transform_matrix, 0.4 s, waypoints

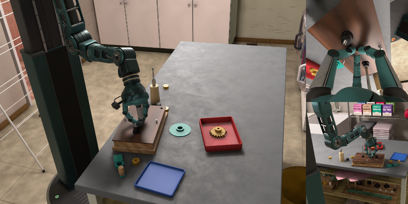R 465 -19 66, 2 4 -100, -88 47 0, 10, tips 0 -13 152, 11 6 152, -13 7 152. Base. Camera 1213 -666 747, -61 59 -52, 73 68 -7
matrix: -0.474 -0.880 0.018 0.465 -0.880 0.474 0.037 -0.019 -0.041 0.002 -0.999 0.066; gripper: 0.010; thumb: 0.000 -0.013 0.152; index: 0.011 0.006 0.152; middle: -0.013 0.007 0.152
base: 0.000 0.000 0.000

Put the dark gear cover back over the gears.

gripper: 0.022; thumb: 0.000 -0.021 0.152; index: 0.018 0.010 0.151; middle: -0.020 0.011 0.152
